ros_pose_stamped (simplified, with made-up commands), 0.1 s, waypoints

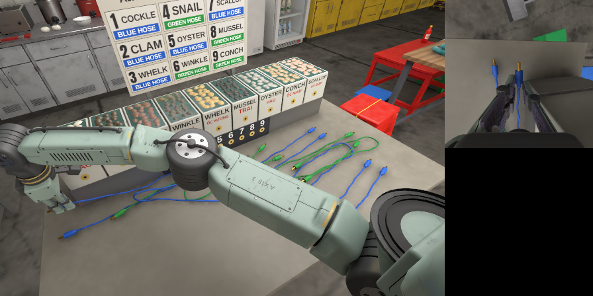R 777 502 86, 21 7 -98, 98 -2 21, 14. Base. Camera 213 266 608, 68 -31 -67, -47 -88 -6
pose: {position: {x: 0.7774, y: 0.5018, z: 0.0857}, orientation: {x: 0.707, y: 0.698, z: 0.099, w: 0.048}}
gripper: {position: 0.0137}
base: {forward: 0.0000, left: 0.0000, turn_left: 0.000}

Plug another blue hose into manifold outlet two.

pose: {position: {x: 0.7672, y: 0.4591, z: 0.1449}, orientation: {x: 0.767, y: 0.633, z: 0.093, w: 0.042}}
gripper: {position: 0.0000}
base: {forward: -0.0001, left: -0.0002, turn_left: 0.000}
